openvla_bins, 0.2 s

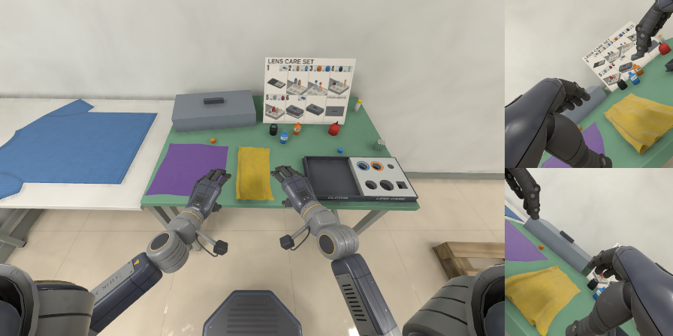R 88 64 624, -25 1 97, -31 -95 -7, 88, tips 15 -5 125, 22 99 125, 4 98 125, -13 99 122, -27 97 106. L -93 73 613, 21 0 98, -26 97 6, 88, tips 15 5 124, 21 -98 125, 3 -99 125, -13 -99 122, -27 -96 106. Base. Head 0 52. Camera 1498, 0 -62 -78

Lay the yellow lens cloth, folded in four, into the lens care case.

128 128 128 128 128 128 234 128 128 128 128 128 128 128 128 128 128 128 128 128 128 128 128 128 128 128 128 128 235 128 128 128 128 128 128 128 128 128 128 128 128 128 128 128 127 139 124 128 128
